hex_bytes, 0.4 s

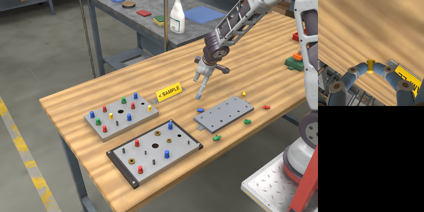R 169 688 1067, -11 86 50, -38 43 -82, 126, tips 18 -104 128, 18 101 131, -18 10 146, -18 -13 148. Camera 757, -1 62 78, 100 2 0

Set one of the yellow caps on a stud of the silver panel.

622CB865B5264E4660000800800800800800800800800800800800800
